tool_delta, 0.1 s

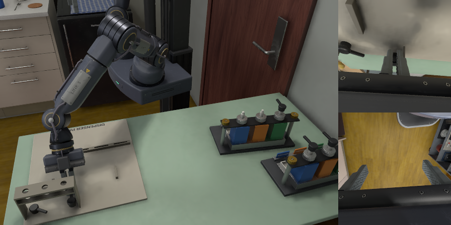R -462 471 1424, 0 100 0, 47 0 -88, 110. L -293 736 544, 17 82 -55, 96 0 30, 7. Base. Camera 775, 0 62 78, 100 -1 0

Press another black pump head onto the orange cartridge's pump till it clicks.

R500500500500500500500 L521501475500500500494 B500500500
